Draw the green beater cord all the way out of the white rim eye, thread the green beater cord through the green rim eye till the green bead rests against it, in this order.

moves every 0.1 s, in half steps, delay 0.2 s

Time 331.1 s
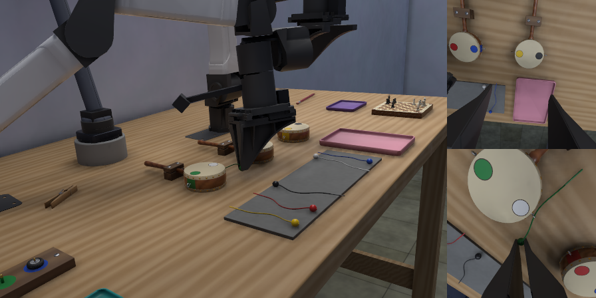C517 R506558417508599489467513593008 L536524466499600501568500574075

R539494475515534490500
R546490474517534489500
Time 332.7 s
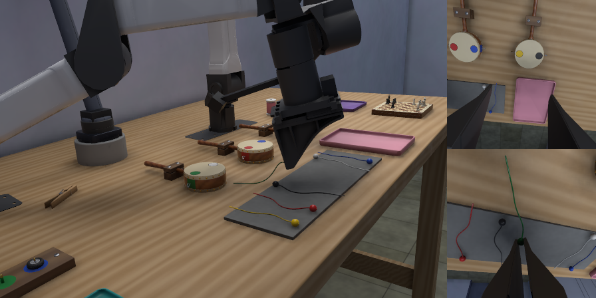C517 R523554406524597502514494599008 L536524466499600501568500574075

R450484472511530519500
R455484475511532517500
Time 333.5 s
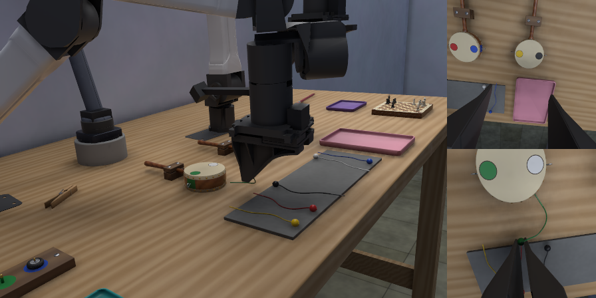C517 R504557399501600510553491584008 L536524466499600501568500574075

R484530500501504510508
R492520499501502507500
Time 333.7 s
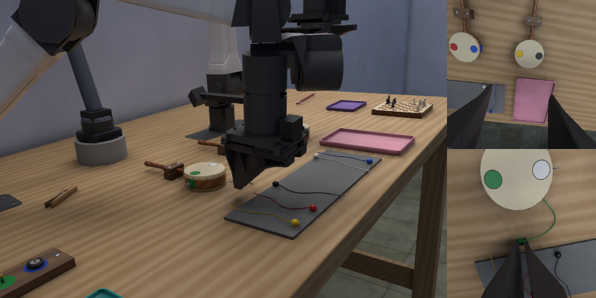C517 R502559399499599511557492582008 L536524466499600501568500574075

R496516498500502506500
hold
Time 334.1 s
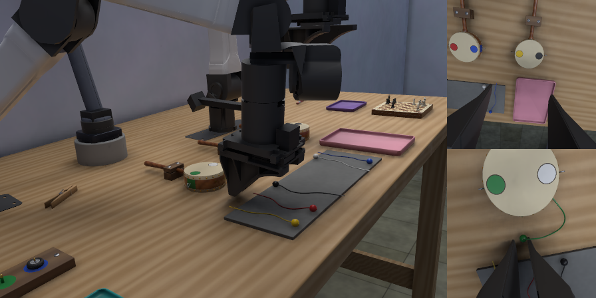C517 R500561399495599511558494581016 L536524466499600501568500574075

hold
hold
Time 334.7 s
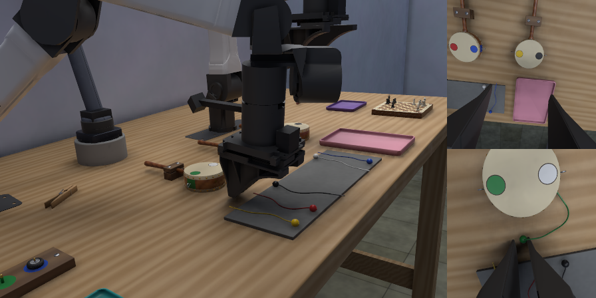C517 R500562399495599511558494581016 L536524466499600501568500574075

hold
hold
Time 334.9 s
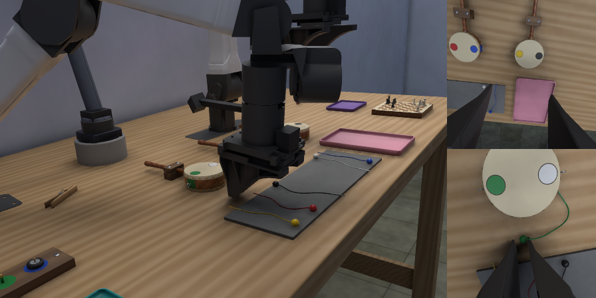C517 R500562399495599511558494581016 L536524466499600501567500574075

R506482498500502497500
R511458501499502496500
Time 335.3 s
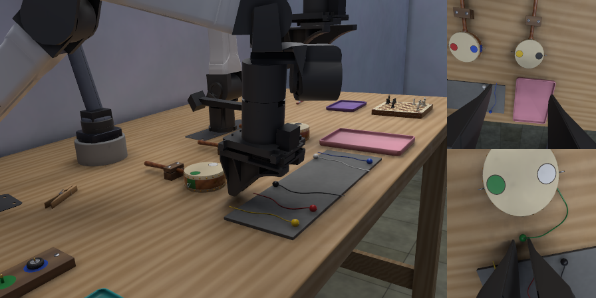C517 R501560399495599511558494581016 L536524466499600501567500574075

R517506551490514501500
R516508565489518499494
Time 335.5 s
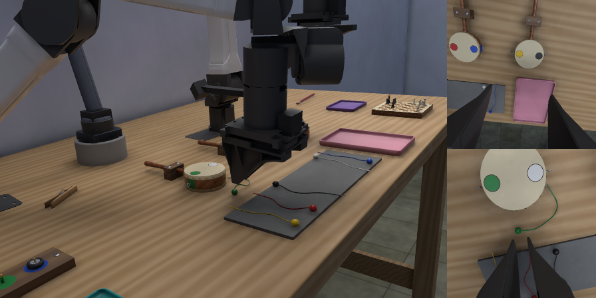C517 R502556400497599510560494580016 L536524466499600501567500574075

R507504567489520496500
R499502564490516495500
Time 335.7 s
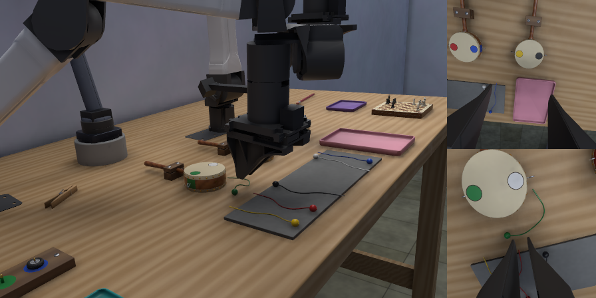C517 R504556406498600507564496577016 L536524466499600501568500574075

R493502553492514497500
R492494543495510497500
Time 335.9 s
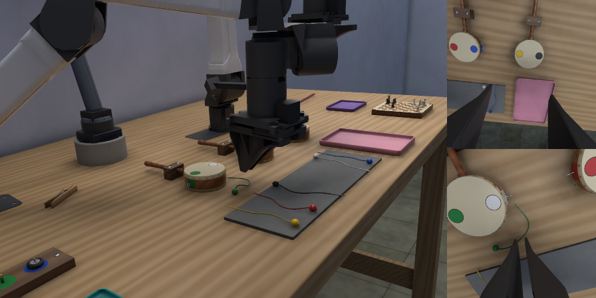C517 R505556411499600504568498573010 L536524466499600501567500574075

R496488527496506495500
R500484513
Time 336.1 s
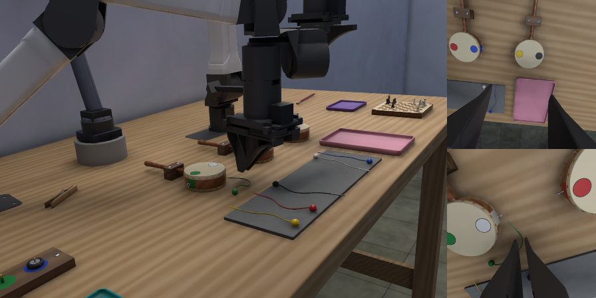C517 R504558417499600501572500569010 L536524466499600501567500574075

hold
hold
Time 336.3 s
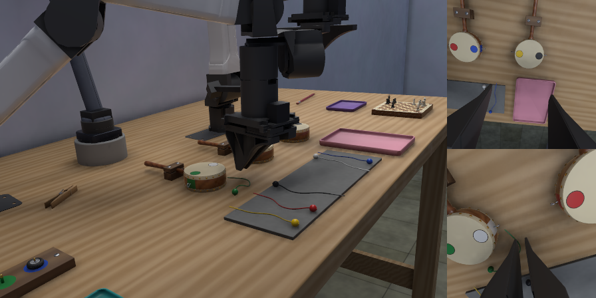C517 R504558419499600500573501568010 L536524466499600501567500574075

hold
hold
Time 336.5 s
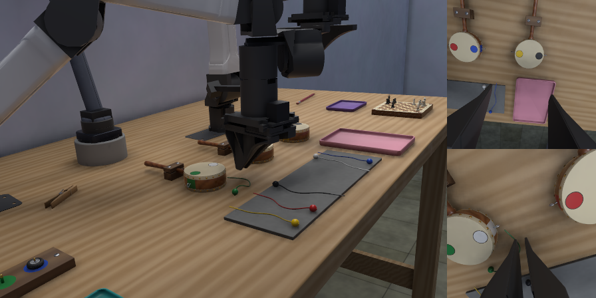C517 R504558420499600500573501568010 L536524466499600501567500574075

hold
hold
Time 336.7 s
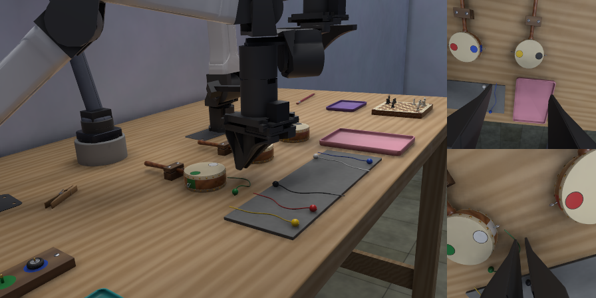C517 R504558420499600500573501568010 L536524466499600501567500574075

hold
hold
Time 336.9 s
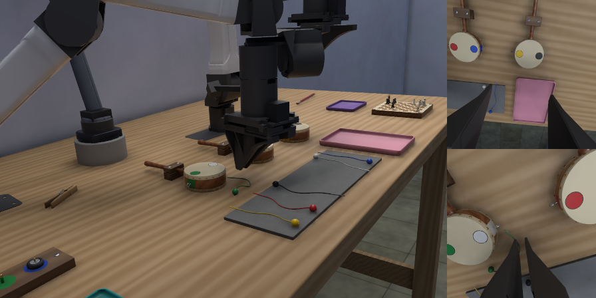C517 R504558420499600500573501568010 L536524466499600501567500574075

hold
hold
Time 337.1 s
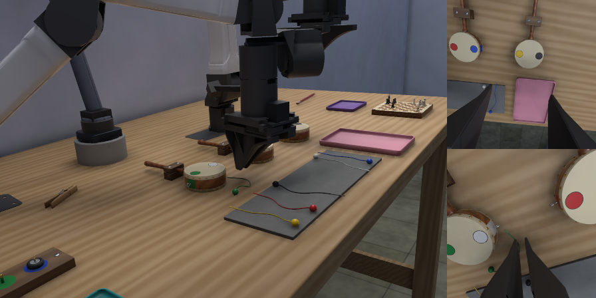C517 R504558420499600500573501568010 L536524466499600501567500574075

hold
hold
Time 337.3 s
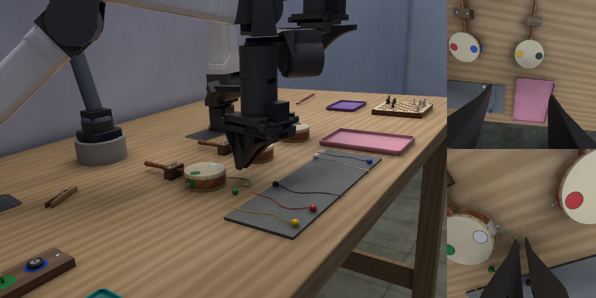C517 R504558420499600500573501568010 L536524466499600501567500574075

hold
hold
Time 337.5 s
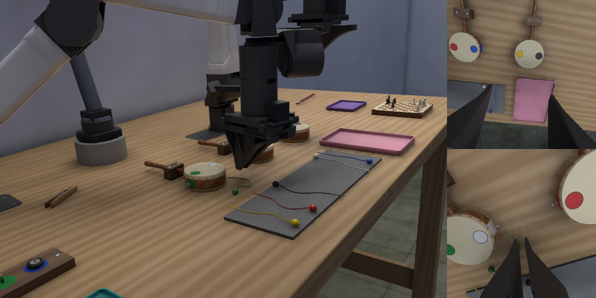C517 R504558420499600500573501568010 L536524466499600501567500574075

hold
hold
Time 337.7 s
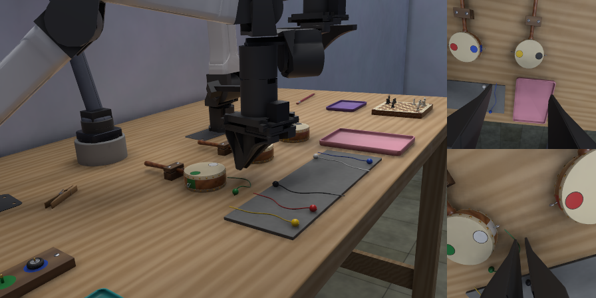C517 R504558420499600500573501568010 L536524466499600501567500574075

hold
hold
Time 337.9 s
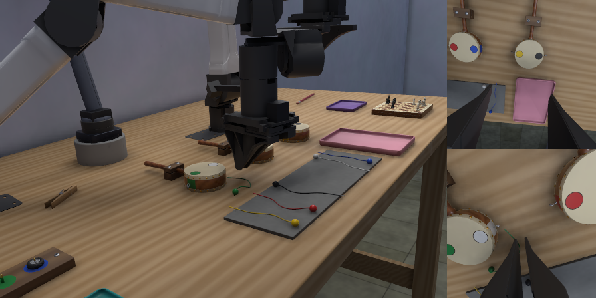C517 R504558420499600500573501568010 L536524466499600501567500574075

hold
hold
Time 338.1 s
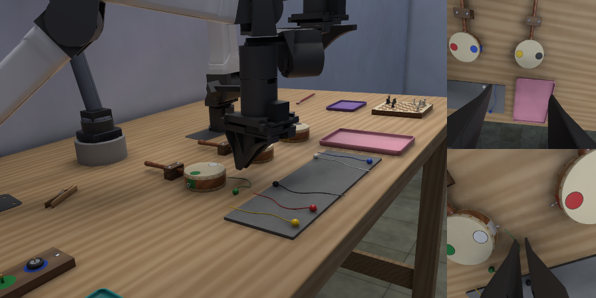C517 R504558420499600500573501568010 L536524466499600501567500574075

hold
hold
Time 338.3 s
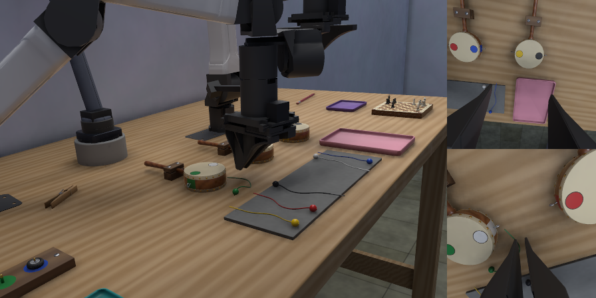C517 R504558420499600500573501568010 L536524466499600501567500574075

hold
hold
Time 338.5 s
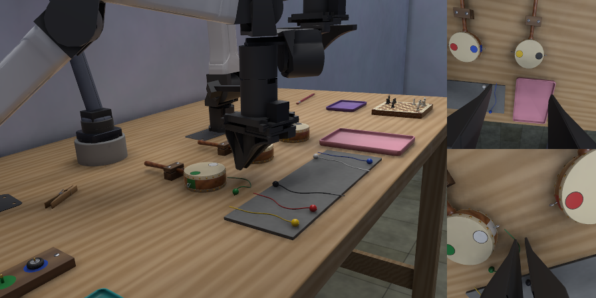C517 R504558420499600500573501568010 L536524466499600501567500574075

hold
R502496499499490498500
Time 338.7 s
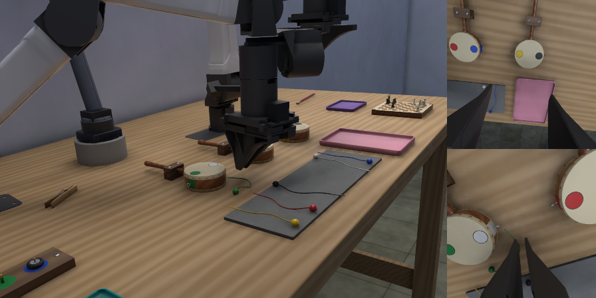C517 R504558420499600500573501568010 L536524466499600501567500574075

R500504497500480500500
R502506496500470500500
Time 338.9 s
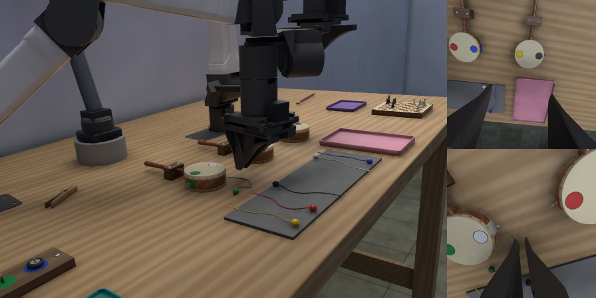C517 R504558420499600500573501568010 L536524466499600501567500574075

R500508497500466500500
R502512496499464498500
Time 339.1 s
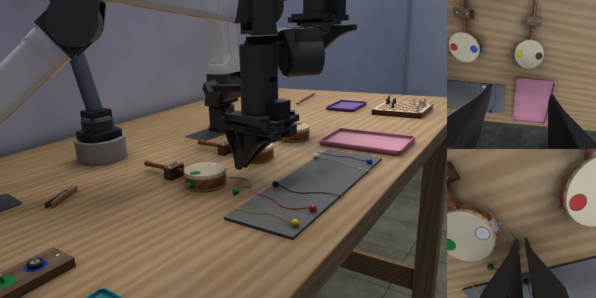C517 R503558419499600500567500574010 L536524466499600501567500574075

R503516497499462498500
R503514500502462499500
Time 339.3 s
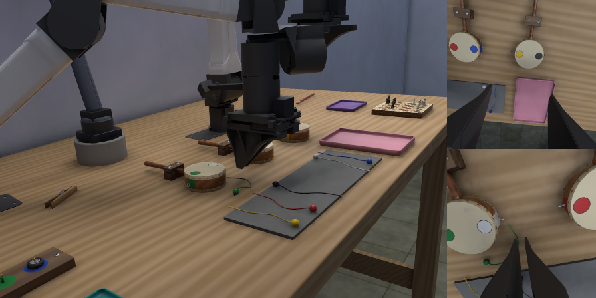C517 R504558419500600500558500582010 L536524466499600501567500574075

R503512500502464499500
R500510500502470499500
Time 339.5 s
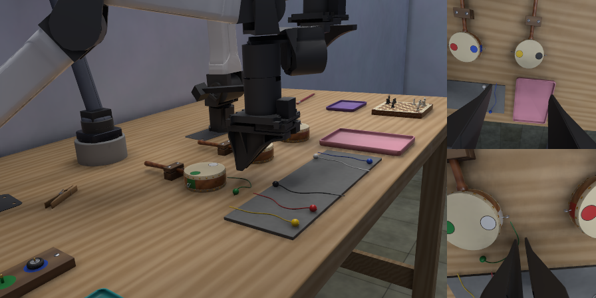C517 R504559418501600500547499588010 L536524466499600501567500574075

R498510501500476500500
R497512503
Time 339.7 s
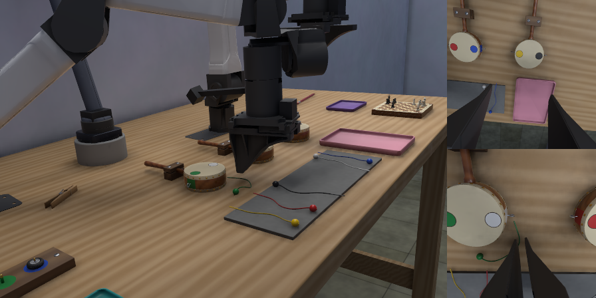C517 R504559418501600501536499593010 L536524466499600501567500574075

R495510504500492503500
hold
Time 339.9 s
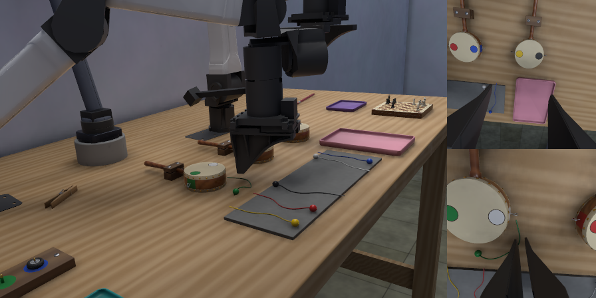C517 R504559417502600501530499595010 L536524466499600501567500574075

hold
R494506505500502500500
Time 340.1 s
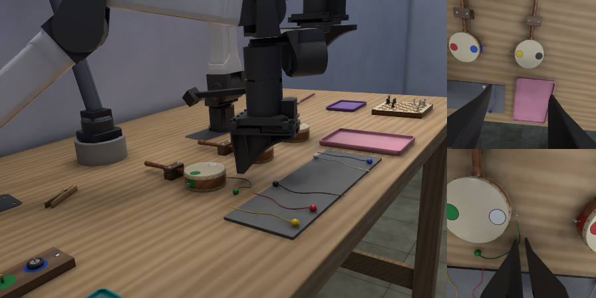C517 R503559417502600501529499596010 L536524466499600501567500574075

R490504506500506500500
R488506505
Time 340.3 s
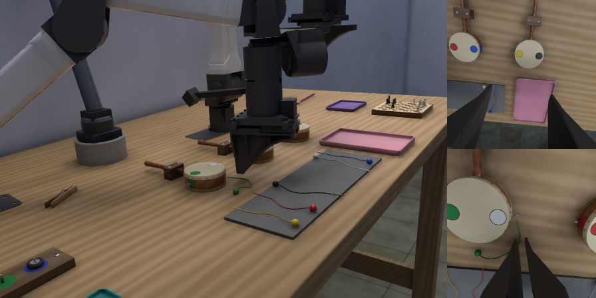C517 R504559417502600501529499596010 L536524466499600501567500574075

R495502504502502499497
hold
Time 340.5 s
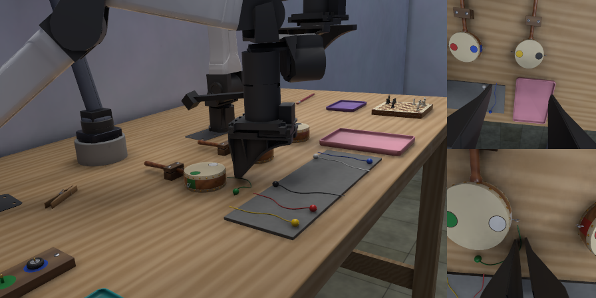C517 R502561417500600500531499595010 L536524466499600501567500574075

R500494506
R498496504499500498497
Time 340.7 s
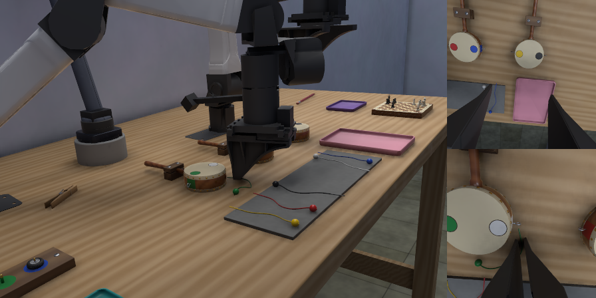C517 R502562417501600501532499595005 L536524466499600501567500574075

hold
hold
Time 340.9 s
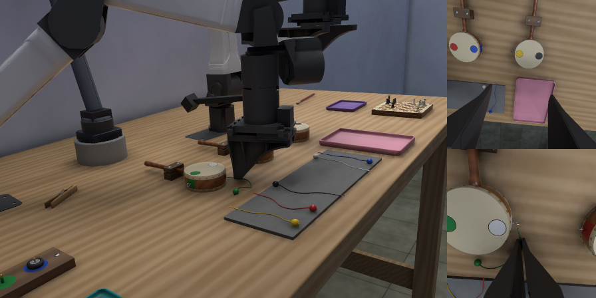C517 R502562418501600501531499595001 L536524466499600501567500574075

hold
hold
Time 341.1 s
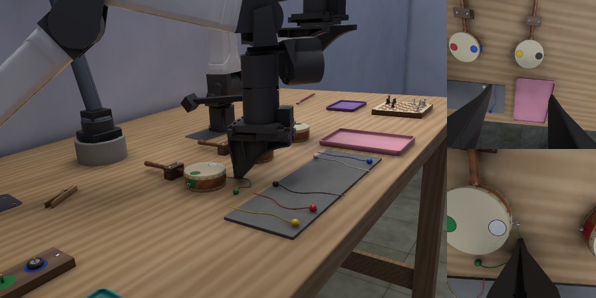C517 R502562418501600500532499595000 L536524466499600501567500574075

hold
hold
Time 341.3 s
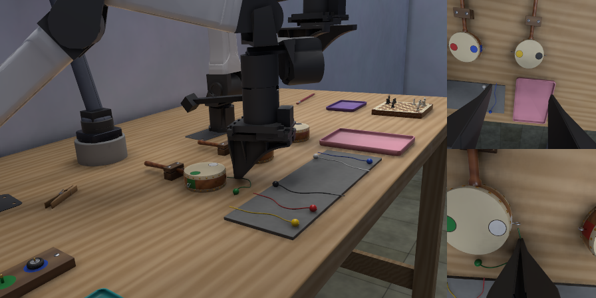C517 R502562418501600500532499595000 L536524466499600501567500574075

hold
R506488498502502499500
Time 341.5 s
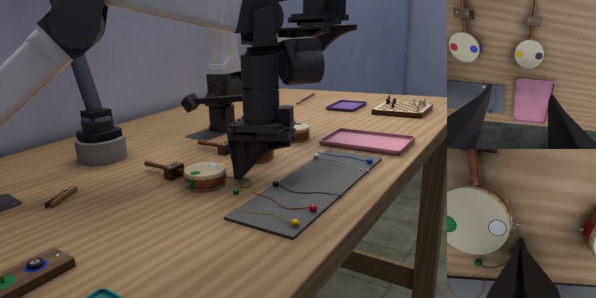C517 R502562418501600500532499595000 L536524466499600501567500574075

R514482488504504499500
R518474474510508494500
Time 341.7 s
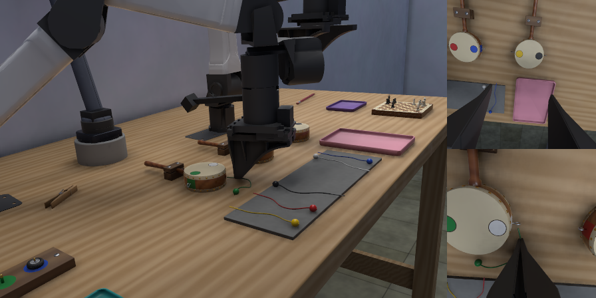C517 R502562417501600501532499595000 L536524466499600501567500574075

R516476454516514491500
R501482439519520492500
